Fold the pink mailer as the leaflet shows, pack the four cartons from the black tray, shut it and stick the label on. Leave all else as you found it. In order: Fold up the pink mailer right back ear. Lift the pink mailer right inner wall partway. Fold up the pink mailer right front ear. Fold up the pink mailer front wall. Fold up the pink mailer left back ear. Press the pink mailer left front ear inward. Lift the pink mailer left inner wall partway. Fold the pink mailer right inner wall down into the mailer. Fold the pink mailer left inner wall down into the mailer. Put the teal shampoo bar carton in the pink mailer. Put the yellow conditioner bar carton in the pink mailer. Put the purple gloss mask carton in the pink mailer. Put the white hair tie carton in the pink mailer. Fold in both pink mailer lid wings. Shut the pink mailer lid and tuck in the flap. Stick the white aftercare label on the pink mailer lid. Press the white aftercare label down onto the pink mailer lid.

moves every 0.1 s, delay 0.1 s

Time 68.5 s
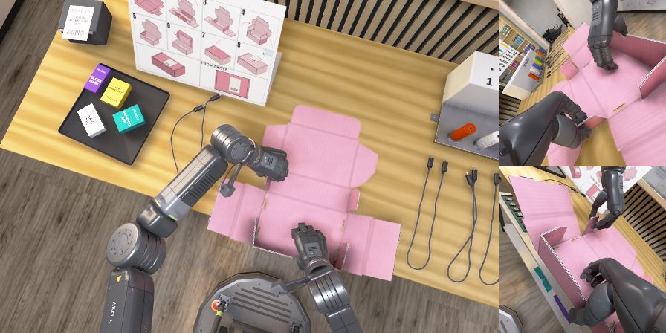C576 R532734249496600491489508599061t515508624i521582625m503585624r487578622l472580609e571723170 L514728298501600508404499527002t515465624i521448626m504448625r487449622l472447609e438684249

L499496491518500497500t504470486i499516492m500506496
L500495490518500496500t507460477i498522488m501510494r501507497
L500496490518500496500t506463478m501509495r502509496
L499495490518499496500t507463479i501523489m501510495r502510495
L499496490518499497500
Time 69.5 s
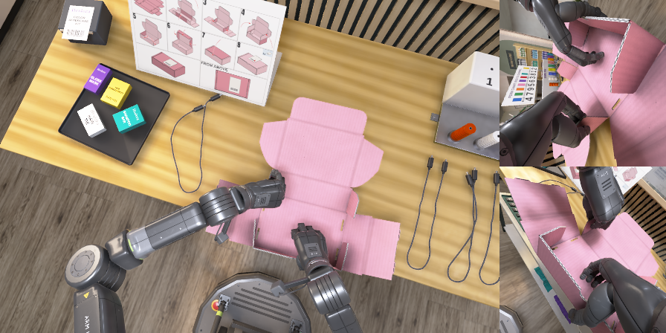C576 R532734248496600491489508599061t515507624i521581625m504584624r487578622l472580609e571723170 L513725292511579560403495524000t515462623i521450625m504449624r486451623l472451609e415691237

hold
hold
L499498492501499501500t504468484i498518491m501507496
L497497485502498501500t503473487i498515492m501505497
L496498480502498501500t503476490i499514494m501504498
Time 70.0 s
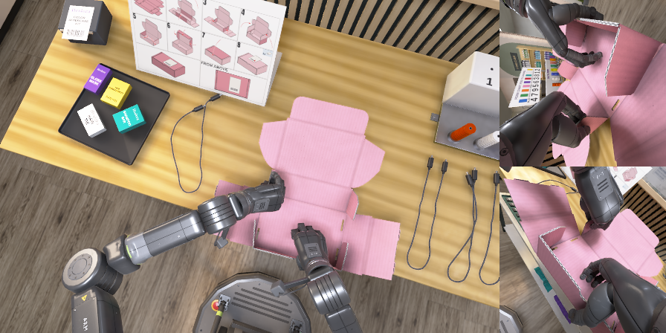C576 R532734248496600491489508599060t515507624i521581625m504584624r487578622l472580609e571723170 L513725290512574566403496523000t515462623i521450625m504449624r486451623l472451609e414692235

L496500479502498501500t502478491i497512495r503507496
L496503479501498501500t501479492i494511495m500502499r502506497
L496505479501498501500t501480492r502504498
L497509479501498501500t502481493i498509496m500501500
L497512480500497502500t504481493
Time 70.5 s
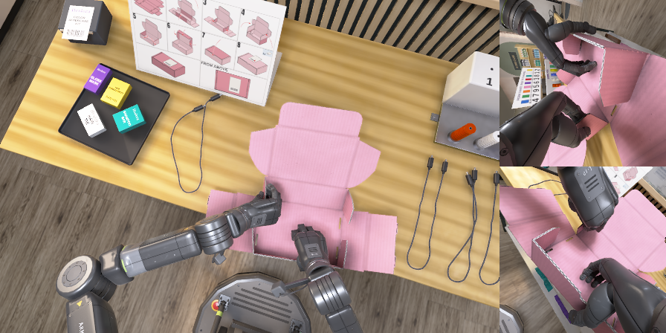C576 R532735248496599491489509599060t514506624i521580625m504582624r487578622l472580609e571723169 L510724283510572569402494520000t514464624i522451625m504450624r487452621l472451609e410695231

L497516482500497502500t505482493r501503498
L497519484m500501499
L498517489499499502500t508483494r500502499
R501507501
Lr500501499
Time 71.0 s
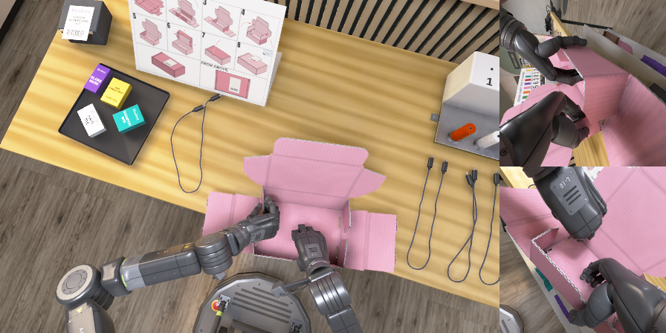C576 R532734248496599491489509599060t514506624i521581625m504583624r487578622l472580609e571723170 L509728275507569572402492517000t512463624i521449626m504450624r488452621l472451609e408699226

hold
hold
R502507505e505498505 L501508506t507476490i498515493m500503499
R504507510e510495510 L502507511t508474489i498516493
R506507516e514490515 L504507517t508473488i499517492m500504498
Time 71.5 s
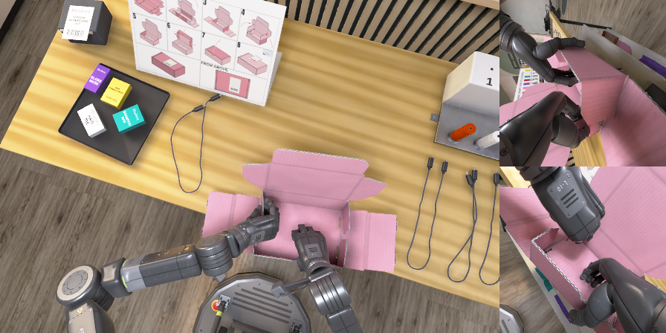C576 R532734248496599491489509599060t514506624i521580625m504582624r487578622l472580609e572723170 L509728274507569572402492517000t514462624i520449626m504450624r488452620l472451609e408699226

R508507521e517487517 L504508521t508474489i500518492
R509507524e518485519 L505510523i496519491
R509507523e517485518 L505510523
R508507520e514487515 L505509521
R507507515e510489511 L504508517
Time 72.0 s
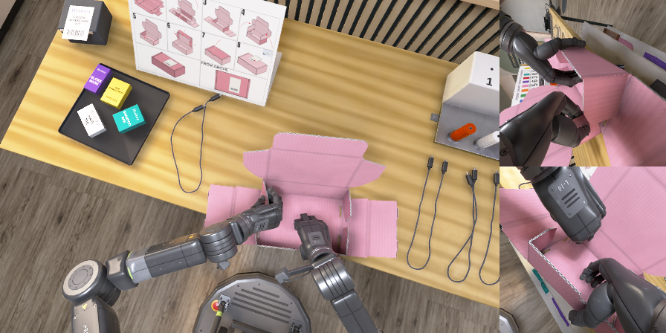C576 R534734255496599491488509599060t514506624i521580625m504582624r487578622l472580609e579717178 L511728281506569572402492517000t515461623i520448626m504450624r488452620l472451609e412698230

R505507510 L502509511
R504507505
hold
L500509503
hold
L499509502500499500500
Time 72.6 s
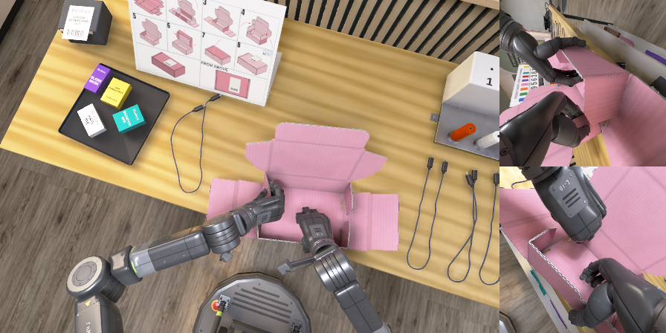C576 R535734259496599491488509599060t514506624i521580625m504582624r487578622l472580609e582714180 L512728286506569572402491516000t515461623i520448626m504450624r488452620l472451609e414697232

L497510500503498499500
L496511497505496499500
L495510496507496499500
L495510496507495499500
L494510495507496499500
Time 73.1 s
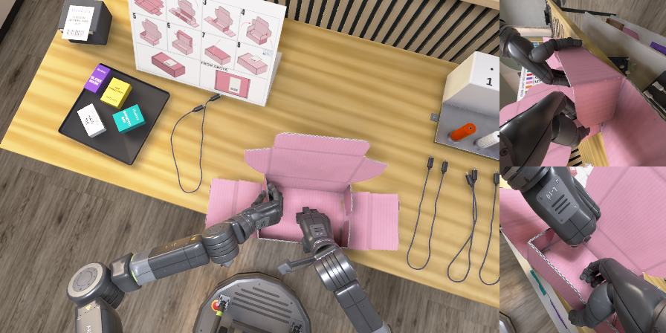C576 R536734259496599491488509599061t515506624i521580625m504582624r487578622l472580609e582714180 L511729284505562578401493512000t515461623i520448626m504449624r488451621l472451609e413701228

L494510495507495498500
L494510494507495498500
L495510494505496499500
hold
hold
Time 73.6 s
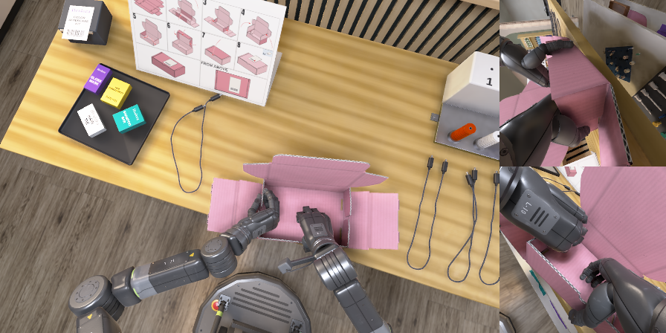C576 R536734260496599491489509599060t515506624i521580625m504582624r487578622l472580609e582714180 L509730282502552585400495505000t514462624i520449625m504449625r487449621l472451609e411707219

hold
L498505499502499499500
L497506499505500499500
R502507500 L498506499504501499500
R501507499498503500500 L499505500501502500500
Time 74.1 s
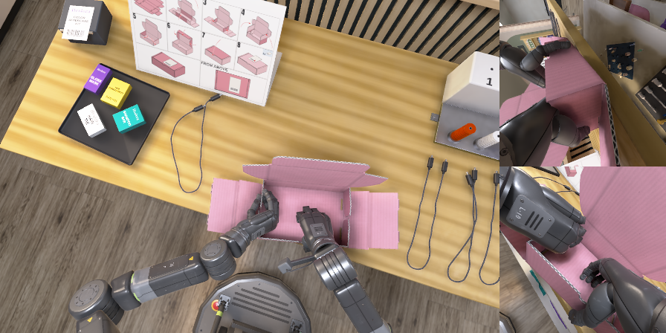C576 R536734260496599491489509599060t515507624i521581625m504582624r487578622l472580609e582714180 L508730282503548588400497505000t514462624i520449625m504449625r487449622l472451609e411709217

R501507498498506500500e500501500 L500506502500505500500
R500507497498509499500e501499501 L501506505500507500500
R499507497497510499500e503497503 L501506507500509501500
R498507497497511499500e499499502 L501506509500510501500
R498507497498510500500t500499500i500505500m500501501r500508500l500508500e496502500 L501506511500510501500
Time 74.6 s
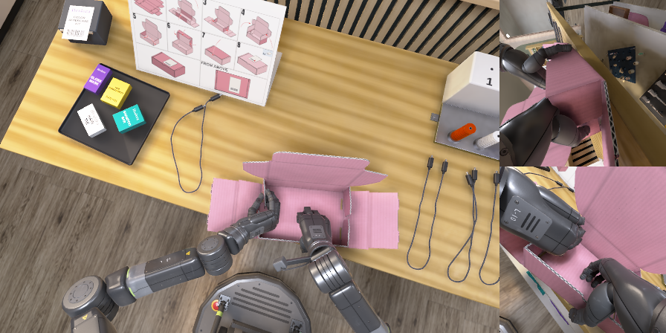C576 R535734259495599491500509600060t515509624i521581625m504586624r487578622l472580609e582714181 L510730283512548587401497515000t515461624i520449626m504449624r488450621l472451609e409705219

R498507497498509500500t500495500i500509500m500505501r500513500l500512499e495503499 L501507511500508500500t508475488m501506497r500502499
Ri500509500m500506501r500511500e496503498 L501507509500505500500
Ri500507500m500505502
Ri500505500m500504502 L500507506500501501500
Rm501504502
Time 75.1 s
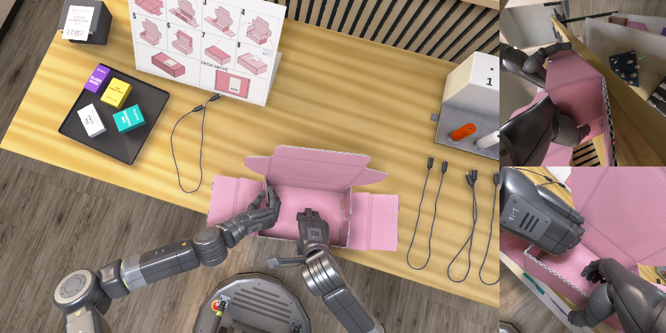C576 R534734258494600492509509599071t515504624i521591625m504589624r487591622l472592608e580715181 L511730284520547586403497524000t516461623i520448626m504450624r487451621l472451609e406700224

Ri500499500
R502508500i500497500m501505502 L498508504499498501500t506479491i500516493m500504498r500501500
L496508501499493501500t506481492i500514494m500503498
L495508499500489501500t506483494
L493507497500487501500t506485495i501513495
Rm500506501 L494507497500489500500t506486495m500503499
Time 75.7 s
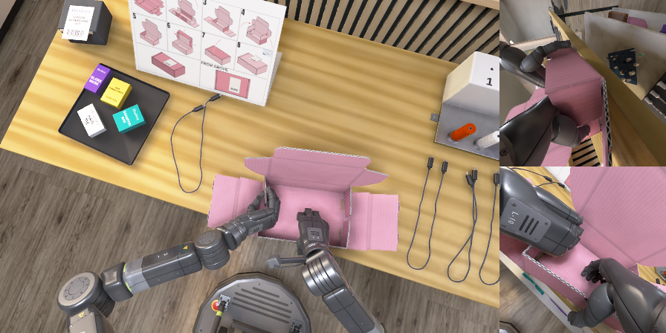C576 R534734258494600492509508599071t515504624i521590625m504589625r487591622l472592608e580714181 L510730284513548587401497517000t515461623i520448626m504449625r487450622l472451609e408703221

Rm500507501 Li499511496
Rm500508501 Li498509496
hold
Rm500509501 Lt506485494i500509496
Lt506486495
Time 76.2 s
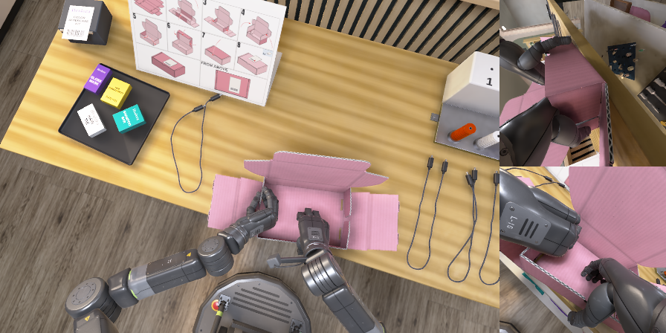C576 R534734259494600492509508599071t515504624i521590625m504588625r487591622l472592608e580715181 L508730284506548587400497508000t515463624i520450625m504448625r487449622l472451609e409707218

R502508499 B500499502
R502508498497501501500m499510501 L499507499501500501500 B501497505
R502508497497502501500 L500507498 B502494508
R501508497498503501500m500510502 L501507498500501501500 B503491511
R502508496498503500500m500510502 L501507498500502501500 B503489514
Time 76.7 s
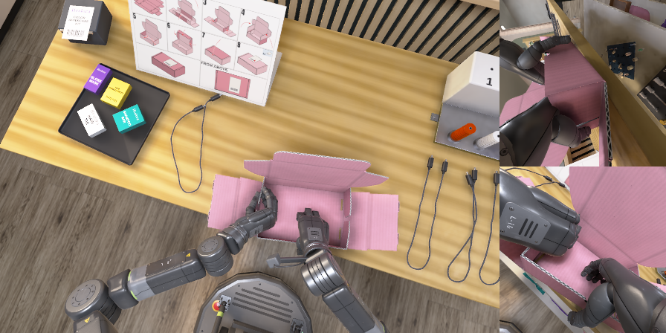C576 R534734258494599492509509599071t515504624i521590625m504589625r487591622l472592608e581715182 L508730284505548588400497507000t515463624i521450625m504449625r487449622l472451609e410707217

R502508495498503500500 L501506498501503501500 B504488517
R502508494497504500500m500511501 L501506497501503500500 B505487518
R501509495497504501500m500511501 L502507497501504500500 B505486520
R501509495497505501500m500511501 L502507498501504500500 B505486521
R501509494498504501500 L502507498501504501500 B505485521
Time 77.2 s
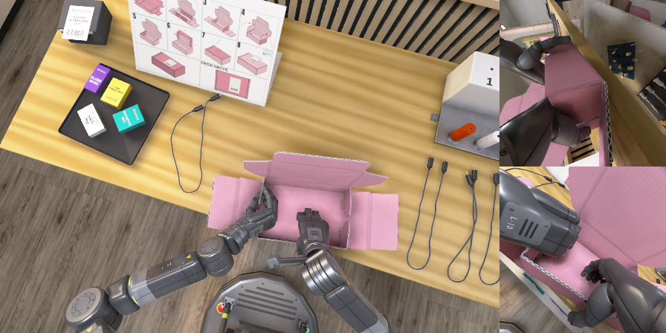C576 R534734258494599492509509599071t515504624i521590625m504589625r487591622l472592608e585716186 L508730284505548588400497507000t516463624i521450625m504449625r487449622l472451609e411705213

R500509494498504500500m500512501 L501507498500503501500i499508497 B505485520
R500508495497504500500m500512501 L501507498500503501500 B505486520
R501508495497504500500m500512501 L501506498501503500500 B505487519
R500508496497503501500 L500506498501503500500 B504489516
R500508496498503501500m501513501 L499507498501502500500 B504490514
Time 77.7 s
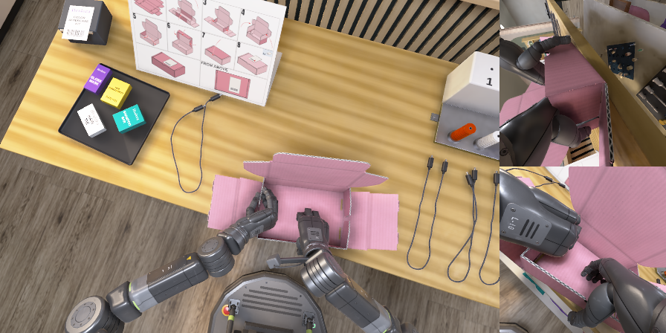C576 R534734258494600492509509599071t515504624i521590625m504589625r487591622l472592608e589717191 L508730284504548587400497507000t516463624i521450625m504449625r487449622l472451609e413702209

L499507499501502501500 B503492511
R500509498497502500500 B502494508
B501497504
hold
hold
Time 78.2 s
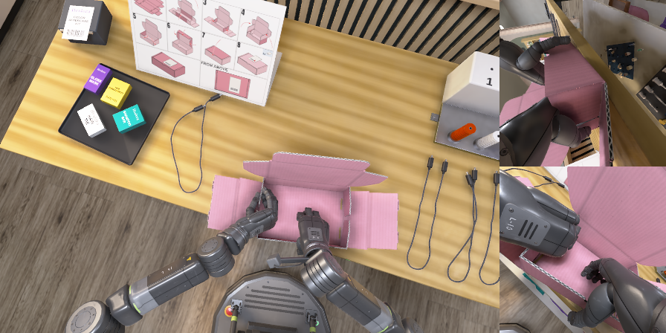C576 R534734258494600492510509599073t515504624i521590625m504593625r487591622l472592608e590718194 L508730284504548588400496507000t516463624i521450626m504449625r487449622l472451609e414700207

hold
Rm501506501
R501509499m501503502
Rm501499502 Lt504486495r501504499
Rm501497502
Rm501495502
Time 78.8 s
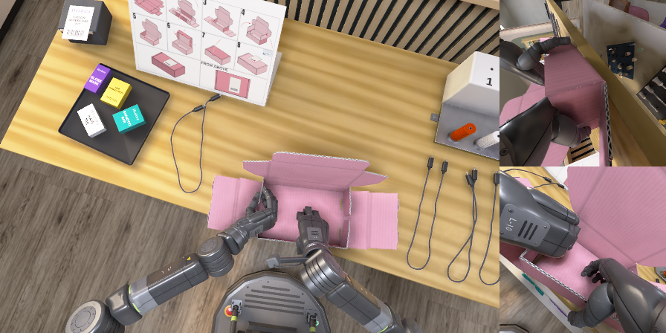C576 R533734259494600493510508599077t515504624i521590625m504600625r487591622l472592608e591718194 L508730284505548588400496507000t516463624i521450625m504449625r487449622l472451609e414700207

Rm501493502
Rm501491501
Rm501490501
R500499502500500500500m501489501 L500500501500500500500
R500497504m501488501e503496506
R501492505t500496500i500504500m501494500r500504500l500504498e506491511
R502486502m499504499e510487516
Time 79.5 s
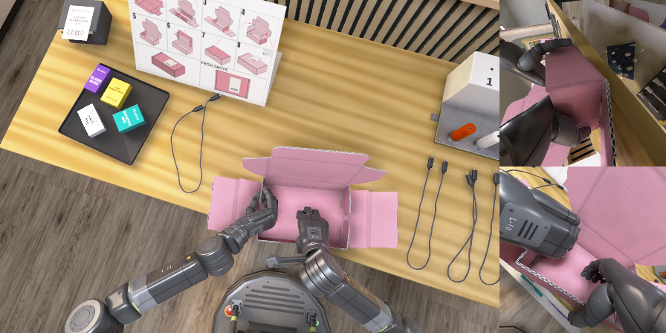C576 R533733260495600494510507599071t515504624i521590625m505589626r487591622l472592608e591717195 L508730284505549587400496508000t516463624i521450625m504449625r487450623l472451609e414699208

R501475498t500496500m499506499e511482521 L500502500
R500464495m499505499e512475527
R505456496t501507500i500495500m500493500r500495500l500494501e512472528 Lr501504498
R516452499t501513500i500489500m500488500r500489500l500488501e513474523
R528456502501498501500t500513500i500488500m500488500r500488500l499488501
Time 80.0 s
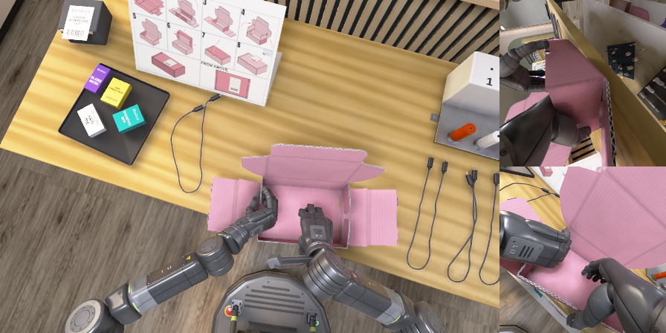C576 R533723259494600493510507599079t514499624i521594625m504593625r487594622l473592608e596708205 L508730284505548588400497508000t516463624i521450625m504449625r487450623l472451609e414699207

R538463502505494501500t500512500i500489500m500488500r500488500l499493499
R543473501509490502500t500509500i500490500m500495500r500494500l499499499
R546479500512487502500t500503500i500495500m500495500r500495500l500498500
R547483499514486502500t500502500i500496500r500496500l500498500
R548486499515486502500t500501500
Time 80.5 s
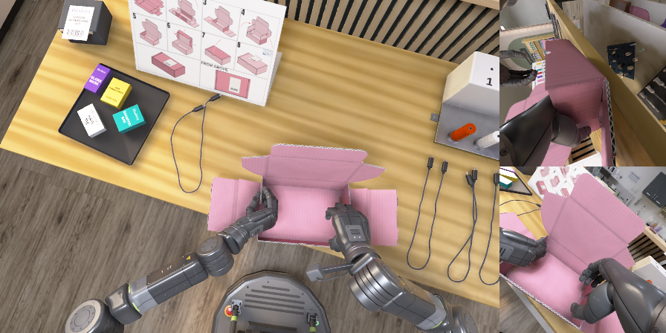C576 R548705260493600501501499600044t515517624i521577626m504577625r487579622l472579609e612702203 L508730284505548588400497508000t516463624i521450625m504449625r487450622l472451609e414699207

R549490499515485503500t500511499i500494499m500497499
R549493499515485503500t499500500i500499500m500499500
R548496499515485503500t500499500i500501500
R546499499515485502500m500501500
R544502499515485502500t500499500
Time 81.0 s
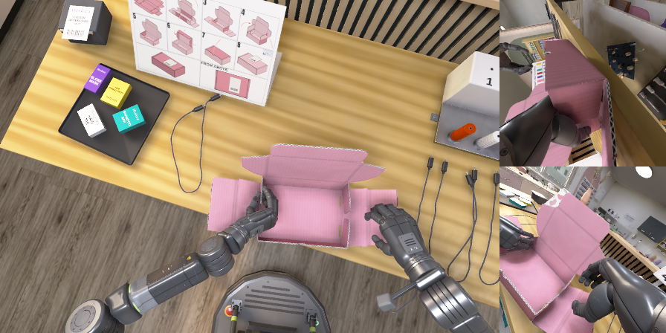C576 R572700261486596523477475594036t515522624i521572625m504573625r487575622l472577609e637697177 L508730284505548588400497508000t516463624i521450625m504449625r487450622l472451609e414699207

R541504499515484503500
R537506500515485503500
R531507500514487503500
R526508501512488502500e508484480
R524510502512488502500e495512485
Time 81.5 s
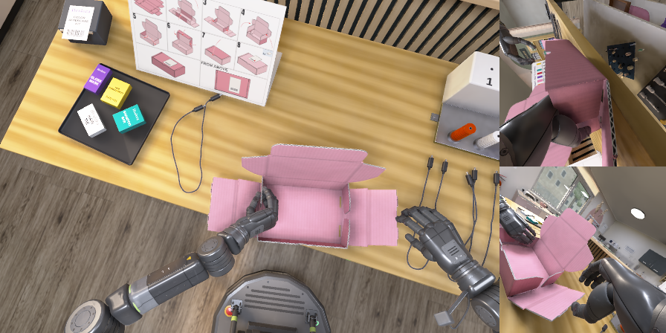C576 R593701260474587542455451575040t515519624i521574625m504574625r487575622l472577609e651681154 L508730284505548588400496508000t516463624i521450626m504449625r487450622l472451609e414699207

R522513501513487502500e482538488
R519516500514486502500
R516518500515485502500
R513519500515484503500
R509521500515484503500
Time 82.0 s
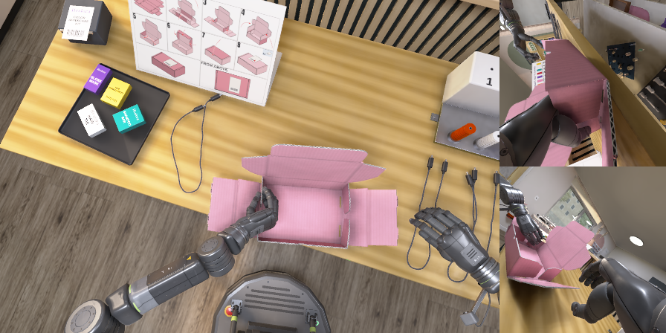C576 R603708261461576553444435551040t515519624i521574625m504574625r487575622l472577609e643696149 L508730284505548588400496508000t516463624i521450626m504449625r487450622l472451609e414700207

R505521501515485502500
R501521501516485502500 Lt503486495i499507497m500503498r501504498
R498523501515486502500
R494525501513487501500
R493520501509490501500
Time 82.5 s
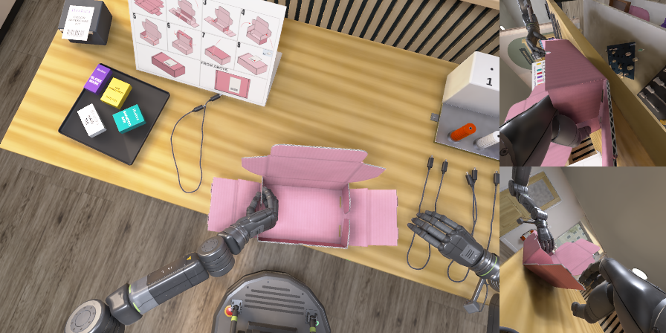C576 R605718261444559558438423518040t515519624i521574625m504574625r487575622l472577609e630709158 L508730284505548588400496508000t516463624i521449625m504449625r488450622l472451609e414700207

R495510501
hold
hold
hold
hold
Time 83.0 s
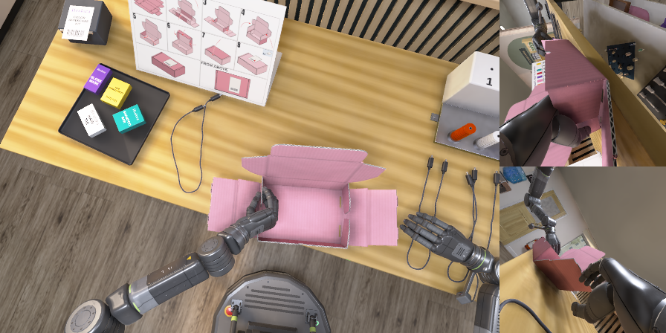C576 R603723262438553558438422506040t515519624i521574625m504574625r487575622l472577609e627712163 L508730284505548588400496508000t516463624i521449625m503449625r488450622l472451609e414700207

R499499499
hold
hold
R499498500
hold
R499499500
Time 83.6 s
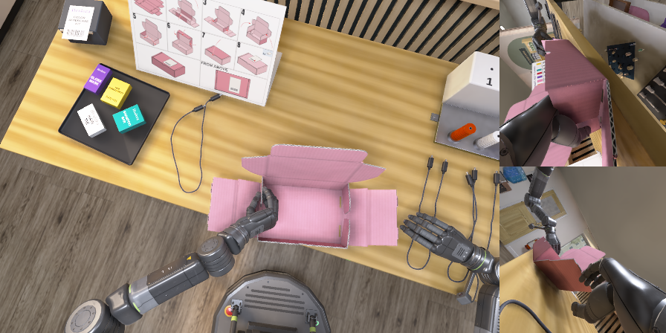C576 R603723262438554558438422506040t515519624i521574625m504574625r487575622l472577609e627712163 L508730284505548588400496508000t516463624i521449625m503449625r488450622l472451609e414700207

Rt500499500i500501500m500501500r500501500l500501500
R496500502500499499500t500498500i500502500m500503500r500502500l500503500 L499503500t503475489i498514494m501506496r501506497
R491502506499498498500t500499500i500501500m500501500r500501500l500501500 L499505500t506463480i498521490m501510495r501508496
R487501509497496498500t500496500i500504500m500504500r500504500l500504500 L498507500t506461478i499522489m501510494
R486500510496495499500t500499500i500501500m500501500r500501500l500501500 L498508500501500500500i501523488m502511494r502508496
R487495509496495499500t500494500i500506500m500506500r500506500l500506500 Li499524488r502509496
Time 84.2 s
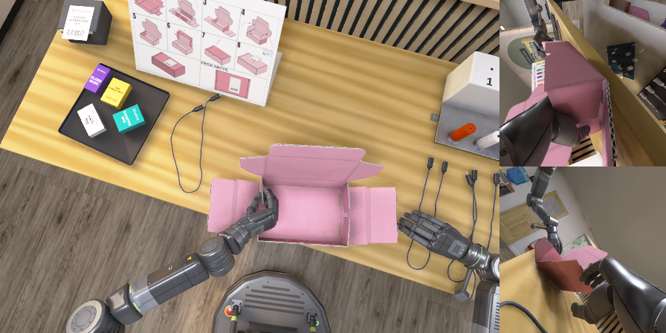C576 R601723263438556555436423506044t515518624i521576625m504576625r487577622l472579609e627711166 L509730284505548588400496508000t515461624i520449626m502450624r487451622l472451609e414700207

R487492508496495500500t500499500i500501500m500501500r500501500l500502500 Lt506462478r502508496
R486489507496495500500t500494500i500505500m500505500r500505500l501505500e503493513 L497508501501499500500m497511494
R485489508496495500500i500504500m500505500r500504500l500504500 L497508501
R481487510495494500500m500506500l500503500
R473485512493493501500
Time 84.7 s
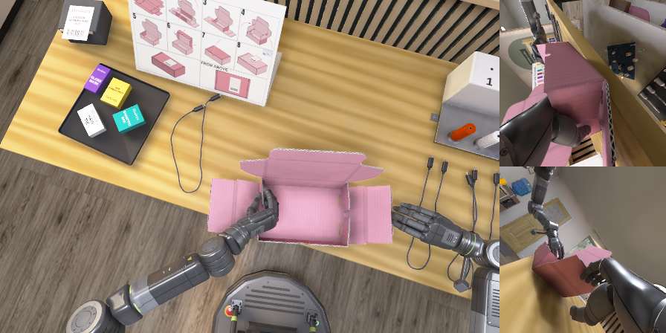C576 R595720266434559547436423505054t515512624i521581625m504582625r487582622l472585609e627709173 L509730284505548588400497508000t516462624i521450626m508450624r487452622l472451609e415700207

R466484513493493497500 Lm497512493
R461488513495495492500
R459490512497497488500
R459493511497498486500 Lm500510495
R460496509497499484500m500500501e501490517
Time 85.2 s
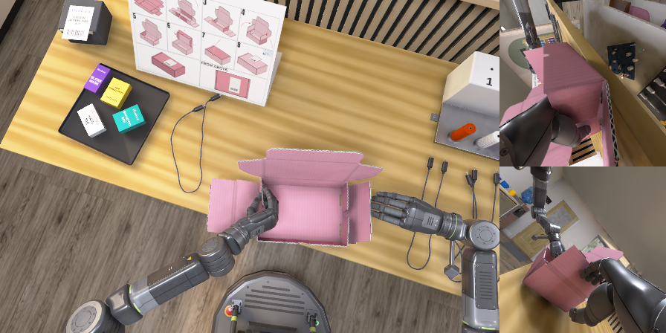C576 R579715272435568534429429506060t515510624i521584625m504586625r487585622l472587609e625706182 L509730284505548588400497508000t516461624i521450626m504451624r488452622l472451609e415700207

R463502507498500482500i500501500m500499500
R467508504498500481500m500498500
R472514503499500480500t500501500i500502500m500499500r500499500
R477518502499500480500t500502500i500501500r500498500l500498500
R483519501499500481500t501507500i500496500m500499500r500495500l500496500
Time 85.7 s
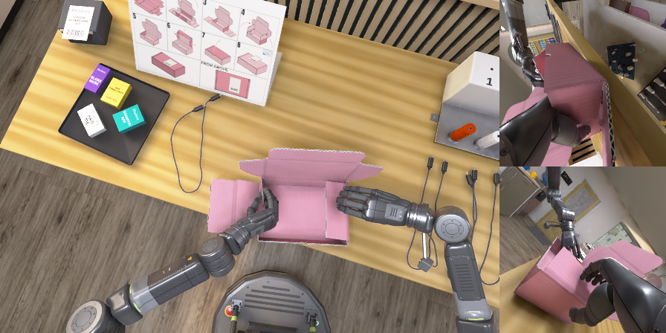C576 R565716275455584530414450508058t515510624i521581625m504585625r487585622l472587609e625702190 L509730284505548588400497508000t516461624i521450626m505450625r487452622l472451609e415700207

R488517501498500482500t501517498i500490499m500496499l500496500
R492516501498500483500t502529495i500484498m500492499r500496500l500496500
R495516501499500483500t501520496i500488499r500495500l500495500
R496516502499500482500t502513498i500493499m500497500
R495518502498499481500t503511498i500494499m500499500
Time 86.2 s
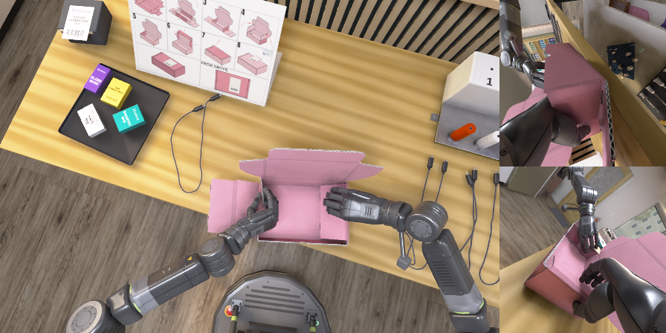C576 R560724276485595528402481509037t514524623i520572625m504578625r487578622l472580610e624698196 L509730284505548588400496508000t516461624i521450626m505450625r487452622l472451609e415700207

R496521502497499481500t503514497i500492499m500495499r500498500l500498500
R497521501498500482500t503515497i500494500r500494500l500494500
R498521500498500485500t502514498i500496500m500496500
R500518499498500488500t503522494i500493499m500496500
R502515499498500493500t503524494
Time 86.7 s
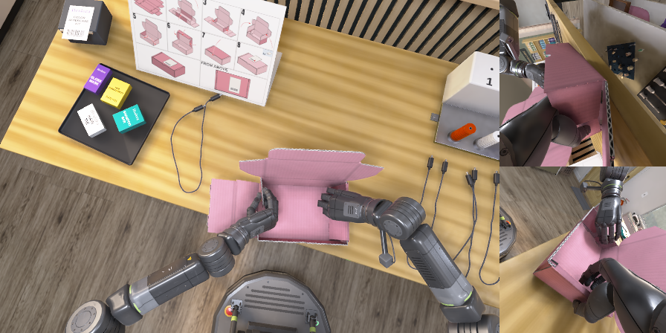C576 R560731276513596526401511509031t515524623i520567624m504573624r487571622l472573610e620695203 L509730284505548588400496508000t516461624i521450626m505450625r487452622l472451609e415700207

R504512499498500496500t503526492i501488497m500495499r500497500l500497500
R505511499t503526492i501487497
R506511499t504526491i501486497
R507511498t504526491m500498500
R508511498499499500500t504527491i500484497
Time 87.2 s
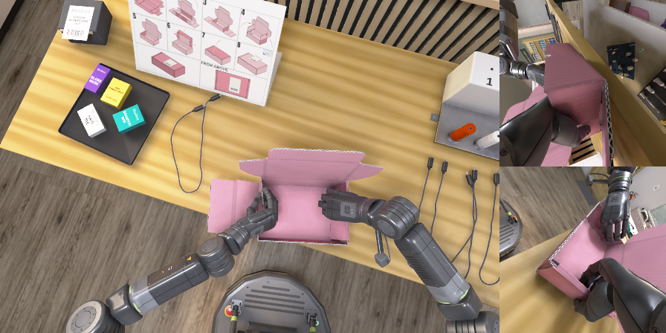C576 R560732276518595525402516509026t514527623i520568624m504568623r487567622l472570610e620694204 L508730284505548588400497508000t516461624i521450626m505450625r487452622l472451609e415700207

R509511498499499503500
R509511498499500503500t504527490i500482495m500496499 Lm500511493
R508511499498500502500
Rt504526489i500480494r501496499
Rt505527489i500479494m500494498r501495498 Lm498513492
